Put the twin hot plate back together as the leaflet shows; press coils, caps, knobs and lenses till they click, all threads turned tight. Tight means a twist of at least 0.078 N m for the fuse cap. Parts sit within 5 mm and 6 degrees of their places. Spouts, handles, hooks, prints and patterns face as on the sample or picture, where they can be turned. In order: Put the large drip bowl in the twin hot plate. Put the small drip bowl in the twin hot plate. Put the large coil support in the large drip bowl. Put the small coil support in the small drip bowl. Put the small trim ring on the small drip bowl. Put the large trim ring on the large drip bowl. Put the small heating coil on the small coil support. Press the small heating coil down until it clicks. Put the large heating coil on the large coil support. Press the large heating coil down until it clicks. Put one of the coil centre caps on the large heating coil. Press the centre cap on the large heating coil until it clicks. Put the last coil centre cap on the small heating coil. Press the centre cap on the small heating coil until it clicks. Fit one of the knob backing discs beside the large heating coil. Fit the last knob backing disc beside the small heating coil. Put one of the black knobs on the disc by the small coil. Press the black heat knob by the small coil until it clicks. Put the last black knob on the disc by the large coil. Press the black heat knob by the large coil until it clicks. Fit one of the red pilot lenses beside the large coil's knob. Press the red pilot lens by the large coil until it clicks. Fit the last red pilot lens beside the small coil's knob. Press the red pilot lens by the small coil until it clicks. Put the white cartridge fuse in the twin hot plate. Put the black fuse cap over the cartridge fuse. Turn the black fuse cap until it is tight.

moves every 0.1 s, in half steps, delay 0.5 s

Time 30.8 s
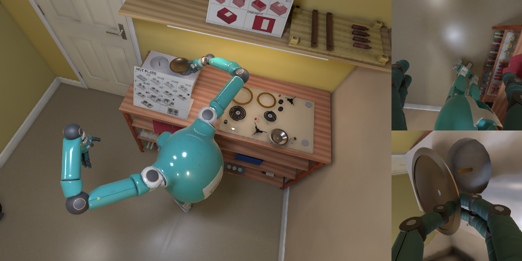C562 R493826551438572531564569467000t500492645i512505645m488505646e574761477 L374780361500600501519499598126t500575645i512426647m488426647e384749291

R392496548498506494500
R392496548498508494500e378496543
R399498544499508496500
R414498537
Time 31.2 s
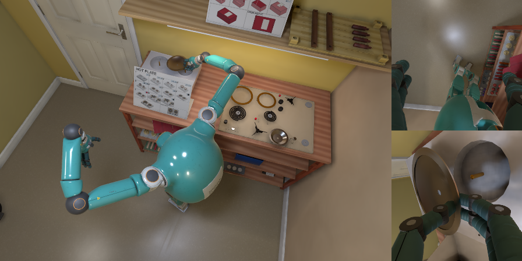C562 R485826557440573533564568465000t500492645i512505645m488505646e568760482 L374780361500600501519499598126t500575645i512426647m488426647e384749291

R432508527500502497500
R458516519
R482524510
R498518504
